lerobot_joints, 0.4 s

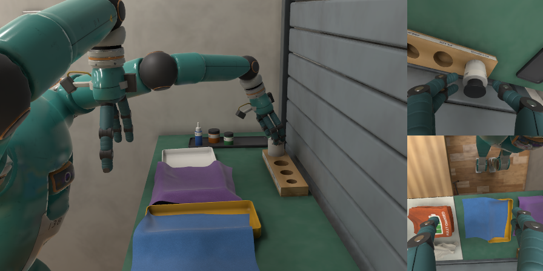R joints 152 83 -75 127 133 -101 -8, 328 -176 243, 0 0 -100, 0 100 0, 126, tips 0 -75 146, 12 74 147, -12 74 147. L joints 144 4 123 74 -99 -63 -121, 704 319 91, 37 10 -92, -27 96 0, 60, tips 0 40 145, 12 -38 146, -12 -38 146. Torso joints 335. Base. Camera 484 -841 477, 0 95 -31, 100 -1 -3
{"right_j1.pos": 152.1, "right_j2.pos": 83.0, "right_j3.pos": -74.6, "right_j4.pos": 126.5, "right_j5.pos": 133.4, "right_j6.pos": -100.6, "right_j7.pos": -8.3, "right_grip.pos": 100, "right_thumb_x.pos": 0.0, "right_thumb_y.pos": -74.9, "right_thumb_z.pos": 145.6, "right_index_x.pos": 11.5, "right_index_y.pos": 73.6, "right_index_z.pos": 146.7, "right_middle_x.pos": -11.5, "right_middle_y.pos": 73.6, "right_middle_z.pos": 146.7, "left_j1.pos": 144.1, "left_j2.pos": 4.2, "left_j3.pos": 123.1, "left_j4.pos": 74.4, "left_j5.pos": -99.0, "left_j6.pos": -63.3, "left_j7.pos": -120.9, "left_grip.pos": 48, "left_thumb_x.pos": 0.0, "left_thumb_y.pos": 39.5, "left_thumb_z.pos": 145.4, "left_index_x.pos": 11.5, "left_index_y.pos": -37.8, "left_index_z.pos": 146.1, "left_middle_x.pos": -11.5, "left_middle_y.pos": -38.2, "left_middle_z.pos": 146.5, "t1.pos": 334.9, "forward.pos": 0.0, "left.pos": 0.0, "turn_left.pos": 0.0}

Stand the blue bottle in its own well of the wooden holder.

{"right_j1.pos": 152.0, "right_j2.pos": 83.0, "right_j3.pos": -74.7, "right_j4.pos": 126.6, "right_j5.pos": 133.4, "right_j6.pos": -100.5, "right_j7.pos": -8.2, "right_grip.pos": 100, "right_thumb_x.pos": 0.0, "right_thumb_y.pos": -74.9, "right_thumb_z.pos": 145.6, "right_index_x.pos": 11.5, "right_index_y.pos": 73.6, "right_index_z.pos": 146.8, "right_middle_x.pos": -11.5, "right_middle_y.pos": 73.6, "right_middle_z.pos": 146.8, "left_j1.pos": 149.4, "left_j2.pos": 1.3, "left_j3.pos": 119.4, "left_j4.pos": 89.9, "left_j5.pos": -97.0, "left_j6.pos": -66.7, "left_j7.pos": -130.1, "left_grip.pos": 39, "left_thumb_x.pos": 0.0, "left_thumb_y.pos": 32.8, "left_thumb_z.pos": 145.5, "left_index_x.pos": 11.5, "left_index_y.pos": -31.5, "left_index_z.pos": 146.2, "left_middle_x.pos": -11.5, "left_middle_y.pos": -31.8, "left_middle_z.pos": 146.5, "t1.pos": 335.6, "forward.pos": 0.0, "left.pos": 0.0, "turn_left.pos": 0.0}
